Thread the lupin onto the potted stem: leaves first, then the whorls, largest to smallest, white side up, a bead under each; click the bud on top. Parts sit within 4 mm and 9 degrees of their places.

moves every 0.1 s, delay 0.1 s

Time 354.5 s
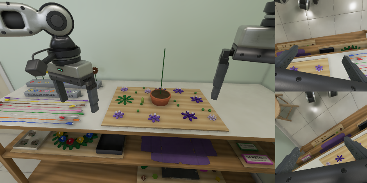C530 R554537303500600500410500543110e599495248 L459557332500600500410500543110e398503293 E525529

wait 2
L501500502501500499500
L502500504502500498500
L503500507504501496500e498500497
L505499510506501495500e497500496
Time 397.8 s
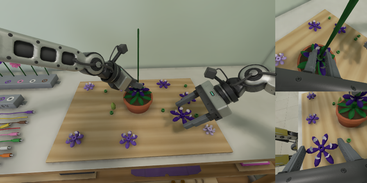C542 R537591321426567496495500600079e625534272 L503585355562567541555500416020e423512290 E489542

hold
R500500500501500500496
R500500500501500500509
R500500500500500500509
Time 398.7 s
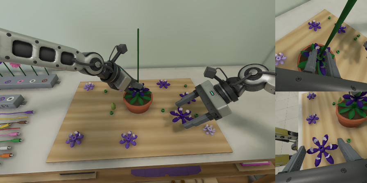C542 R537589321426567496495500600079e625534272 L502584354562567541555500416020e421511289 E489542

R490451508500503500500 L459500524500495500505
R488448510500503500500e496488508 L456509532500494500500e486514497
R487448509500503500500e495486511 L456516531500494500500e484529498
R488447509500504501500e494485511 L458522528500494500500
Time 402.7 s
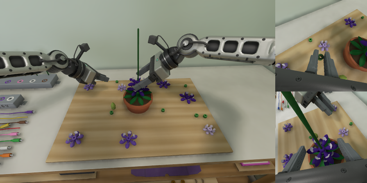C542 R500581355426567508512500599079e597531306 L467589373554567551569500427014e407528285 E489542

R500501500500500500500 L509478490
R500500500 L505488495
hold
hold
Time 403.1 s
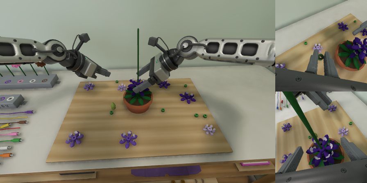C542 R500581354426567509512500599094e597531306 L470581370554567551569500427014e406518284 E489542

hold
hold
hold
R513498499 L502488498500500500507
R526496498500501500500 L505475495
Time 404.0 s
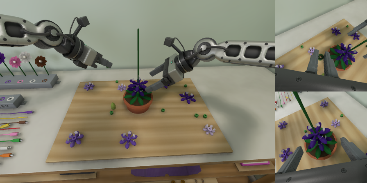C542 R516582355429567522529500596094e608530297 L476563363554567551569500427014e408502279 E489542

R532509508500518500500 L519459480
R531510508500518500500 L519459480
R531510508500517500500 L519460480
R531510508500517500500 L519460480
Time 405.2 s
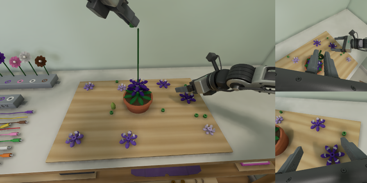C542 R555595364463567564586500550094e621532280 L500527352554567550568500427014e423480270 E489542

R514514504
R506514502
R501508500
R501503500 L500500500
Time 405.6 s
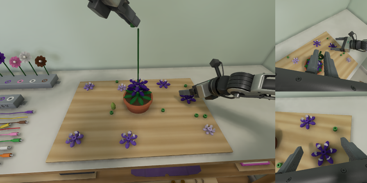C542 R560601366467567567590500544094e621534279 L500527352554567551568500427014e423480270 E489542

R500500500
hold
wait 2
R499511500500501500497 L507501506501500500509
R499523500 L513502512
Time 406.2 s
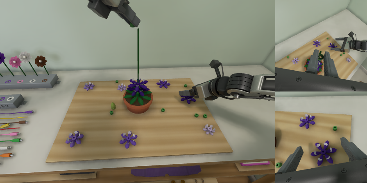C542 R560601366467567567590500544094e621534279 L500527352554567551568500427014e423480270 E489542

R499525499500500500500 L511505510
R500520499500500500497 L503506504
R500511499 L499508500
R500505500500500500497 L499512499
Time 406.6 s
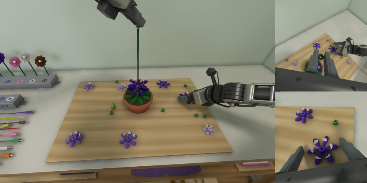C542 R560610365468567567590500543088e620538282 L503528356554567551568500427014e427482273 E489542

L500516500
R500501500500500500497 L500522500
R500500500 L500534500
R500500500500500500497 L500544500
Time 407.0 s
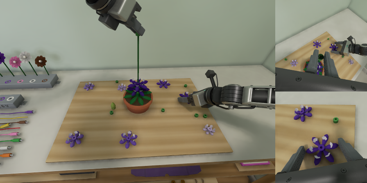C542 R560611365468567567590500543082e619539282 L503535356554567551568500427014e427483275 E489542

L500549500
R500500500500500500497 L500549500
L500549500
R500498500 L500548500
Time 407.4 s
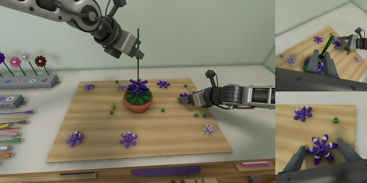C542 R560611365468567567590500543078e619539282 L503556356554567551568500427014e429488280 E489542

R500487500 L500544499
R499474500500499500497 L500537499
R494465497500497500496 L499524500
R489463495500496500500e505486494 L499512500500500500510
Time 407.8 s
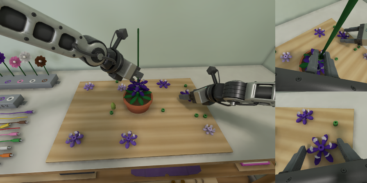C542 R560606365467567567590500544076e621536281 L503574355554567551568500427014e435494285 E489542

R487467495500495500500 L500504500500500500506
R490476496500496500500
R494488498
R498496500500499500500
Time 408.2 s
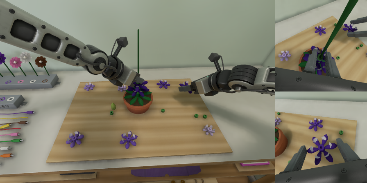C542 R555593363463567565587500549075e622532278 L503578356554567551568500427020e436496287 E489542

hold
R500500500
hold
hold
R498488499 L491498493
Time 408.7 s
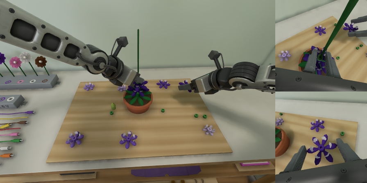C542 R555592363463567564587500550075e622532278 L503578356554567551569500427020e436496287 E489542

R494476498 L482496486499499500503
R488469495500498500500 L476496483500498500500
R484469493500495500500 L474499483500497500500
R483470492500494500500 L475503485500496500503e484493489
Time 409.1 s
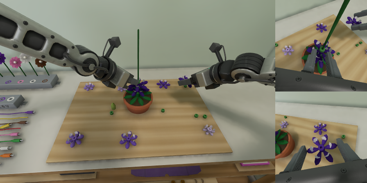C542 R552583362462567564586500551075e623531277 L497577351553567552570500428023e432491283 E489542

R483471493500493500500e498492502 L478511489500496500500e480505496
R482473493500493500500 L481519493500496500500e481513502
R482473493500493500500 L482524494500496501500e481517505
R478468491500492500500 L479528492500495501500e477522505
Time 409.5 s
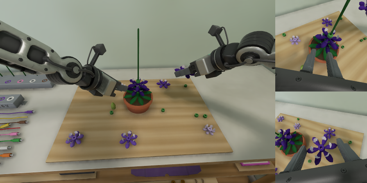C542 R545570359456567560581500559075e622527278 L487581346550566555574500433026e425491281 E489542

R474461490500490500500 L476532491500495500500e474527504
R473458489500489500500 L478532494500495500500e479528505
R473458489500490500500 L484529498500496500500e486525505
R473458488500490500500 L491522501e492520505
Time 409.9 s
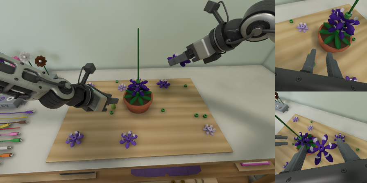C542 R533552354447567552570500571075e619520282 L477595343545567559579500439026e414505283 E489542

R472458489500489500500 L495515502e495513503
R471459490500489500500 L498507502e498507502
R470462493500490500500 Le500503501
R469471499500492501500
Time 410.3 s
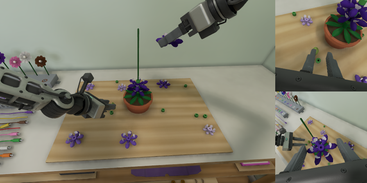C542 R522536350441567544560500580075e614514287 L475601343545567559580500440026e412509284 E489542

R470482504500495501500
R477492507 L500500500
R484498507
R492500504
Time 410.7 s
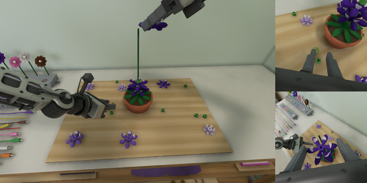C542 R510527350437567539553500585075e605508294 L475601343545567560580500440026e412509284 E489542

hold
hold
R492500505 L500511500500500500497e496512502
R483501509 L500522500500500500496e493524504
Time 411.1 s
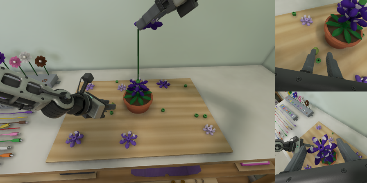C542 R508527352437567539553500585075e603507296 L475601343545567560580500440026e412509284 E489542

R481502510 L499525500e493527504
R487502507 L500519500500500500497e493524502
R495504503 L500511500e494516500
R498506500 L500505500500499500497
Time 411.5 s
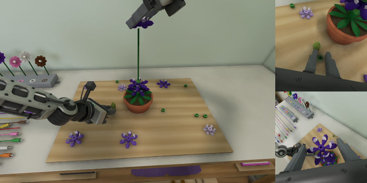C542 R501528355437567539553500585075e597506300 L475610343545567559580500440019e409520286 E489542

R500508500
R501511500 L500501499500500500497
R501516500 L500500500
R500521500 L500500500
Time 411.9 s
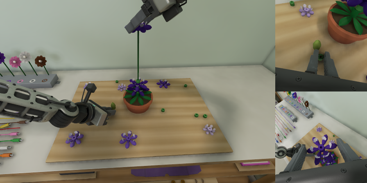C542 R501532355437567539553500585075e598508300 L475611343544567560580500440014e409521286 E489542

R500532500e503508501
R500541500e503511502
R500547500e503514503
R500548500 L500498500
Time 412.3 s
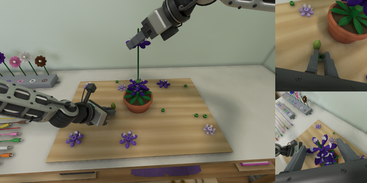C542 R501544355437567539553500585075e599511301 L475611343544567560580500440014e409521286 E489542

R500547500 L500486500
R500546500 L501472500
R500541500 L504459501500501500500
R500535499 L507452501499503500500
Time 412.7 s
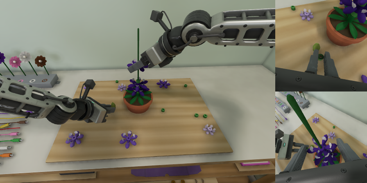C542 R501567355437567539553500585075e600520303 L475603343545567560580500440014e410511284 E489542

R500523499e497505503 L508451501500503500500
R500512500500499500513e497500502 L509456501500503500500
R500504500e499502501 L508465501
L506474501500502500500
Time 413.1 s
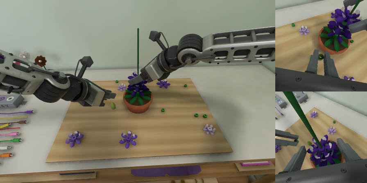C542 R500575355437567539553500585088e599521304 L478585344547567558578500437014e414497279 E489542

L504486500
hold
hold
hold
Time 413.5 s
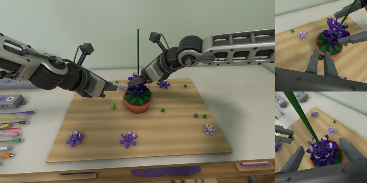C542 R501576355436567539552500585088e599522304 L480578344548567557576500436014e416491277 E489542

R510502494500501500500 L501488501500500500497
R522505488 L503474501
R534509488500501500500 L507462501500501500500
R540512494500502500500 L510456501500503500500
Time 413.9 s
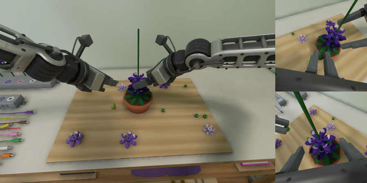C542 R507578352437567540553500585088e603523301 L481571344548567557576500435014e418487274 E489542

R539514509500502500500 L512452502500504500500
R536514524500502499500 L513451502500504500500
R531514535500502499500 L513452502500503500500
R527513539500502500500 L513453502500503500500
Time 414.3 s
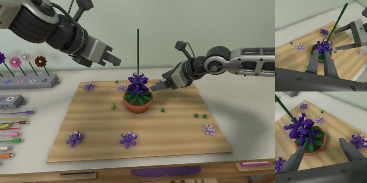C542 R525584360439567542556500583088e612528293 L487547345551567554573500431014e427473263 E489542

R524513541500502500500 L515453503500504500500
R522514542500503500500 L517455505500504500500e512492490
R517516543 L519467511e509500502
R512518542501502500500 L520481516500502500500e508506513
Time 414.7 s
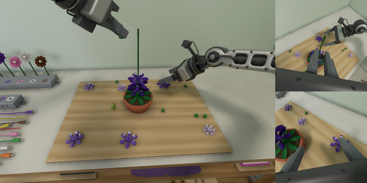C542 R533589376440567543559501581088e609532296 L493530346553567552569500428014e432468258 E489542

R506520536 L518492516e507508516
R501521527500502499500 L513498512e504507513
R498518516 L506500505
R497514508
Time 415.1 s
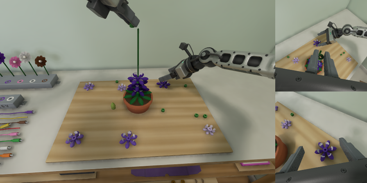C542 R535598389441567544560501580088e601539303 L500527352554567550568500427014e435471263 E489542

R498508503501500500500 L500500500
hold
hold
hold
R500512500500500500497 L507501507500500500496
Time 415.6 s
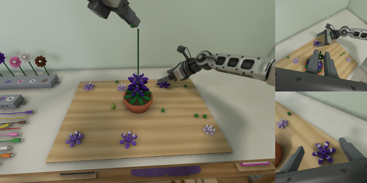C542 R534601391441567545560500580088e598542305 L500527352554567551568500427014e435472264 E489542

R500523500500500500496 L513502512500500500509e508509513
R500526500 L511505510e504508511
R500519500500500500497 L503506504
R500511500 L500507500
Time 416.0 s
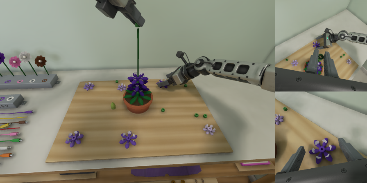C542 R534608390441567545560500580084e596546305 L503528355554567550568500427014e437474268 E489542

R500505500500500500497 L500511499
L500517500
R500500500500500500497 L499524500
L499538500
